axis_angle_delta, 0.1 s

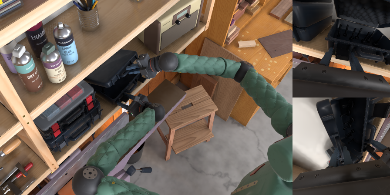R 874 -81 1271, 74 40 -53, -56 -6 -83, 14. L 852 -1 1123, 93 9 -34, 10 -100 0, 50. Camera 217 595 2494, 34 -42 -84, -75 -66 2

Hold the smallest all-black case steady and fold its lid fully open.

right position: 2.7 0.3 3.6; rotation: 0.10 -1.00 -0.01 7.0; gripper: 0.0
left position: -0.1 0.0 0.1; rotation: -0.17 -0.98 0.13 0.2; gripper: 4.0
